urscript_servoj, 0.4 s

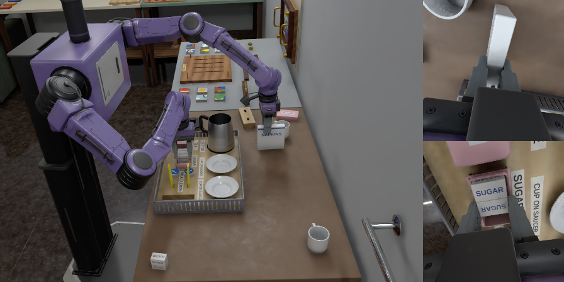R joints 52 22 99 113 -84 -120 30, 341 2 66, 0 0 -100, 99 12 0, 40. L joints 99 10 42 52 -30 -73 58, 639 154 94, 0 0 -100, 17 -99 0, 20. Torso joints 765. Base. Camera 651 -1191 937, -14 82 -56, 99 13 -5
servoj([0.9000, 0.3908, 1.7277, 1.9763, -1.4748, -2.0913, 0.5181]) # right
rq_move(145) # right
servoj([1.7254, 0.1691, 0.7320, 0.9022, -0.5262, -1.2752, 1.0109]) # left
rq_move(200) # left
set_torso([0.765])
set_base([0.000, 0.000, 0.0000])

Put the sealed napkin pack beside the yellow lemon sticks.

servoj([0.9131, 0.3914, 1.7288, 1.9841, -1.4554, -2.1002, 0.5303]) # right
rq_move(118) # right
servoj([1.7398, 0.1734, 0.7322, 0.9139, -0.5221, -1.2815, 1.0160]) # left
rq_move(202) # left
set_base([0.000, 0.000, -0.0001])
